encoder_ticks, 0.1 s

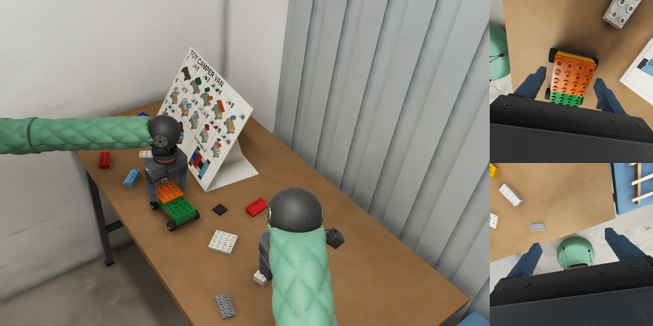R joints 63 36 -63 108 -108 106 -115, 732 -105 256, 0 0 -100, 0 -100 0, 110. L joints 25 52 -31 105 56 -98 130, 696 424 67, 0 0 -100, 99 16 0, 84. Torso joints 727. Base. Camera 407 -499 993, 38 66 -65, 89 -46 5
2765,2453,1330,3282,815,3252,740,110,2332,2635,1694,3244,2690,936,3532,84,727,0,0,2048

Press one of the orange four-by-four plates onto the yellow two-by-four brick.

2765,2453,1330,3282,815,3252,740,110,2335,2638,1698,3249,2695,929,3535,84,727,0,0,2048
